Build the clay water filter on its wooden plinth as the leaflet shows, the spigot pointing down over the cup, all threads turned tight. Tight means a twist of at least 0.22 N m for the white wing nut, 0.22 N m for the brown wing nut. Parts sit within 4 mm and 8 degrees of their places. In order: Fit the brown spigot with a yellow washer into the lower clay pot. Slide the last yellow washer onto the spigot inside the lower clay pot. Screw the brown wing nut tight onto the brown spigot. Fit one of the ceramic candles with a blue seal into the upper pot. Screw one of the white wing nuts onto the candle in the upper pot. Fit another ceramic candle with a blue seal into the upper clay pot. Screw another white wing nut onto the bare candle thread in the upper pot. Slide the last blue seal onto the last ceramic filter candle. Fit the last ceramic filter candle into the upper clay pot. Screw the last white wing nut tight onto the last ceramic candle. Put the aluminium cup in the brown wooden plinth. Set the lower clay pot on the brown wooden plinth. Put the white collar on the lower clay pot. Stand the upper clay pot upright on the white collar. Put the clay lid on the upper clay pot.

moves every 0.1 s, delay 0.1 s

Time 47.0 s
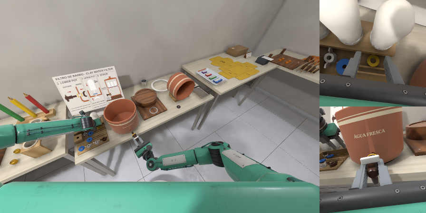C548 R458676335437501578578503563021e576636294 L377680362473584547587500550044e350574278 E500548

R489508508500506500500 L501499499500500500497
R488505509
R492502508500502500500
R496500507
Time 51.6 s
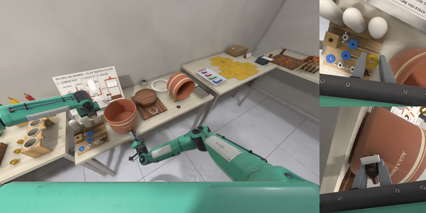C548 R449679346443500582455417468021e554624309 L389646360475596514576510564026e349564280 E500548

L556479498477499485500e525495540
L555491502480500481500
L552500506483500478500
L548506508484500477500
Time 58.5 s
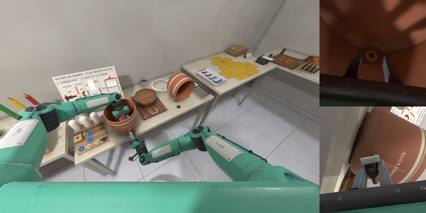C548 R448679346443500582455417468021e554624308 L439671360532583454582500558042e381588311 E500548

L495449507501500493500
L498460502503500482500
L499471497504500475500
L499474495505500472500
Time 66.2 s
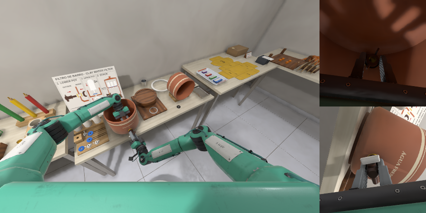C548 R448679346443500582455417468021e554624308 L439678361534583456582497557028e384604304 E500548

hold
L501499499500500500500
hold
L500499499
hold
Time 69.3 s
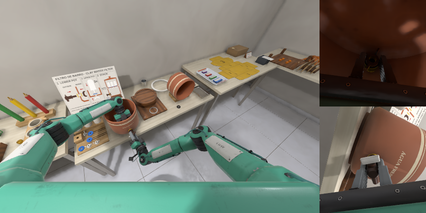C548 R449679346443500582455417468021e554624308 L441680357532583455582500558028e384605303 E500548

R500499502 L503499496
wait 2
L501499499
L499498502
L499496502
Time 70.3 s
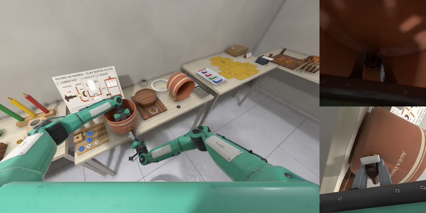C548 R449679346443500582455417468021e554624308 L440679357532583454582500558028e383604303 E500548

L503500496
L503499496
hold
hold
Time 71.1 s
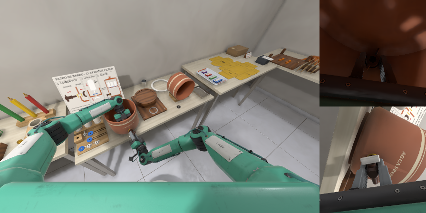C548 R449679346443500582455417468021e554624308 L441679357532583454582500558028e383604303 E500548

L500497500
hold
L502498497
L503499496
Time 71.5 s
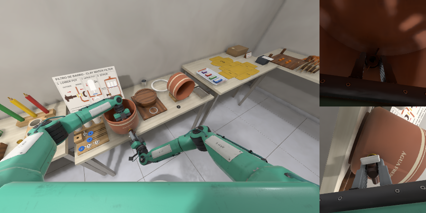C548 R448679346443500582455417468021e554624308 L440678357532583454582500558028e383604304 E500548

L503499496
L503499495
hold
hold
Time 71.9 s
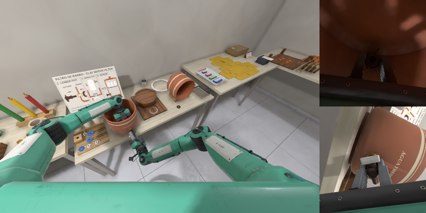C548 R449679346443500582455417468021e554624308 L441678357532583455582500558028e383604303 E500548

hold
L501499499
L499500502
L499502502
L500504500
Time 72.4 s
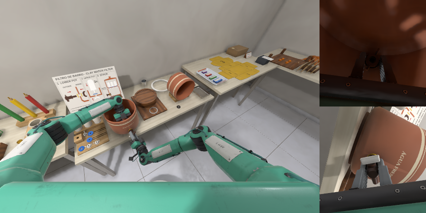C548 R449679346443500582455417468021e554624308 L440678357532583454582500558028e383604303 E500548

L502503498
L502500497
L503498496
L503499495
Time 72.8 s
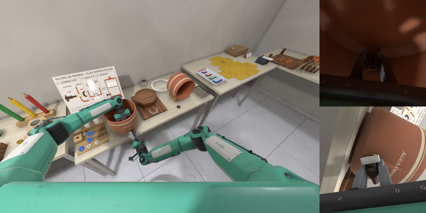C548 R449679346443500582455417468021e554624308 L441679357532583454582500558028e384605303 E500548

L504499495
hold
hold
hold
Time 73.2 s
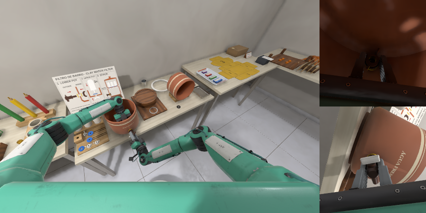C548 R449679346443500582455417468021e554624308 L441679357532583454582500558028e383605303 E500548

L500500500
L499499502
L498496502
L500492500
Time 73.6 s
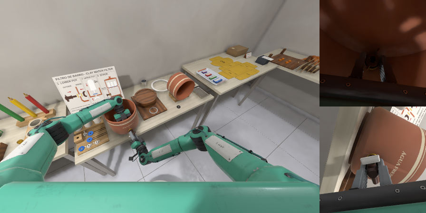C548 R448679346443500582455417468021e554624308 L441679357532583454582500558028e384605303 E500548

hold
L502497497
L503499496
L503499496
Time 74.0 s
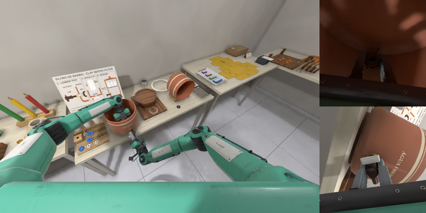C548 R449679346443500582455417468021e554624308 L441677357532583454582500558028e383604303 E500548

L504499496
hold
hold
hold
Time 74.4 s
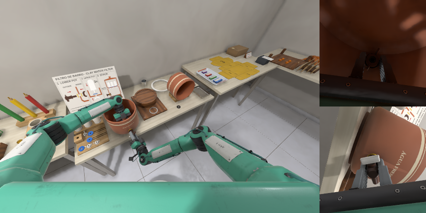C548 R449679346443500582455417468021e554624308 L441677357532583455582501558028e383604303 E500548

L501500499496500497500
L499501501494500495500
L499503502496500497500
L500504501
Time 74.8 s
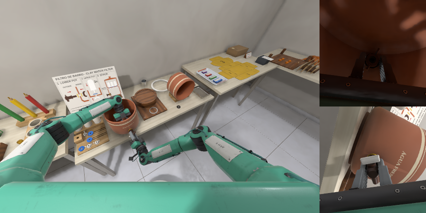C548 R449679346443500582455417468021e554624308 L441678357534581452582500558028e385605304 E500548

L502502498
L503500496
L503499496
L502499497
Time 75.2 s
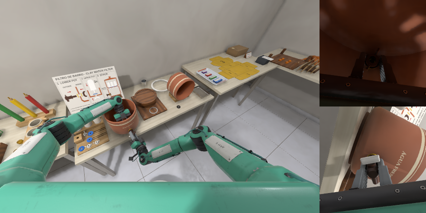C548 R448679346443500582455417468021e554624308 L441679357535579450582500558028e385606304 E500548

L502498497
L502498497
L502499497
hold
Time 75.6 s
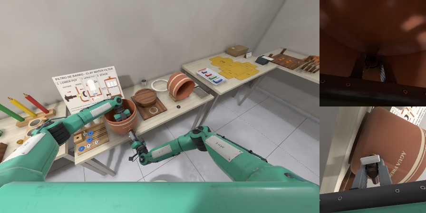C548 R449679346442500582455417468021e554624308 L441679356535579450582500558028e385606303 E500548

hold
L503499496
L504499495
L505499494
L505499494499501499500
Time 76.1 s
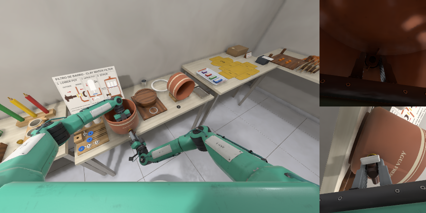C548 R449679346443500582455417468021e554624308 L442679356535580451581500558028e385606303 E500548

L504499494
L504499494
hold
hold
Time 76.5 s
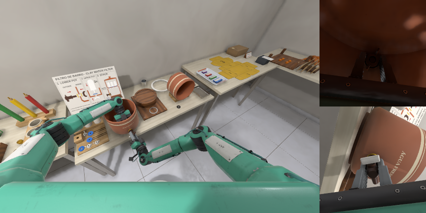C548 R449679346442500582455417468021e554624308 L442679355535579450582500558028e384606303 E500548

R500499502499500501500
R500499502497500503500 L504499496
R500499502495500507500
R500499502493500510500
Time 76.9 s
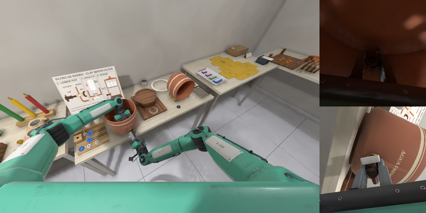C548 R449679346442500582457415469021e555624308 L442679355535579450582500558028e384606303 E500548

R499499502490500514500
R499499502488500517500
R499499502486500520500e501504496
R499499502483500523500
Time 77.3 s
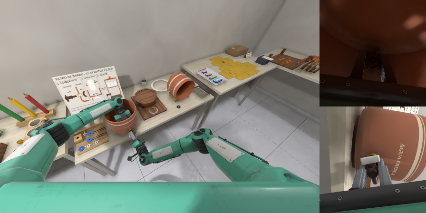C548 R449679346442499582474405481021e556626306 L442679355535579450582500558028e384606303 E500548

R499499502481500526500
R499499502479500529500
R500499502477500532500e503507493
R499499502476500534500
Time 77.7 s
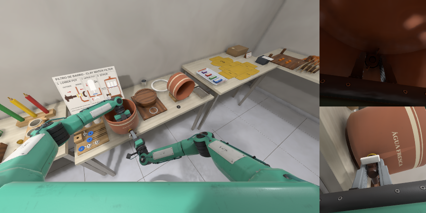C548 R449679346442500582517402512021e559629303 L442679355535579450582500558028e384606303 E500548

R499499502475500536500
R499499502473500538500e503509491
R499499502472500539500
R499499502471500540500
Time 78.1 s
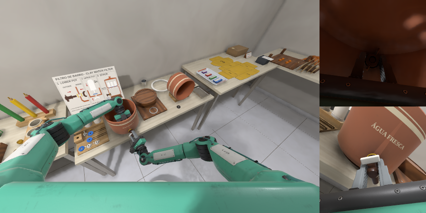C548 R449679346442500582562435544021e561633299 L442679355535579450582500557028e384606303 E500548

R499499502471500541500e501508490
R499499501472501539500 L503500496
R499499502481501525500 L502500499
L500500501
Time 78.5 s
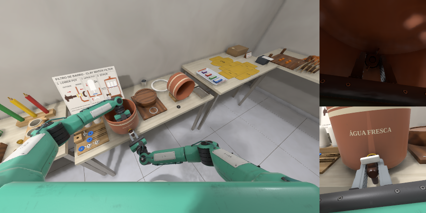C548 R448679346442500582581492558021e563637295 L442679355535579450582500557028e384606303 E500548

R500499501499500502500 L499500502
R500500500500500501500 L499499502
hold
hold
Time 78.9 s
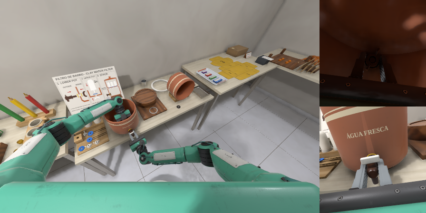C548 R448679346442501582582502558021e563637295 L442679356535578449582500557028e385606304 E500548

L500500500501499500513
hold
L499499502
L497497508501500501500
